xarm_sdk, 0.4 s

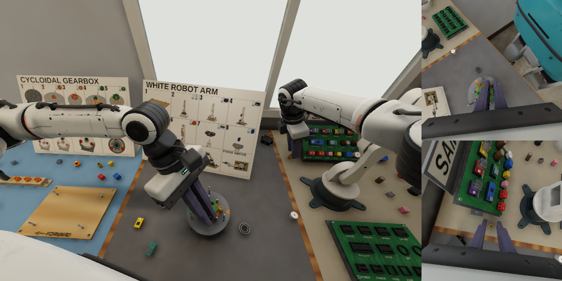R 639 -151 41, 10 -33 -94, -95 -30 0, 29. L 288 77 102, -12 -45 -88, -97 26 0, 11. Base. Head 18 44. Camera 148 25 493, 69 22 -69, 31 -95 0
right.set_servo_cartesian([639.3, -151.1, 41.1, -180.0, -20.1, -72.4])
right.set_gripper_position(190)
left.set_servo_cartesian([288.3, 76.9, 101.8, 179.8, -28.0, -104.9])
left.set_gripper_position(70)
base.move(0.0, 0.0, 0.0)
head.move(17.9, 43.6)

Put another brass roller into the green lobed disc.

right.set_servo_cartesian([639.5, -151.0, 32.3, -179.8, -20.2, -72.4])
left.set_servo_cartesian([288.3, 76.5, 84.0, 180.0, -28.0, -105.0])
left.set_gripper_position(0)
base.move(-0.1, 0.0, 0.0)
head.move(17.8, 43.6)
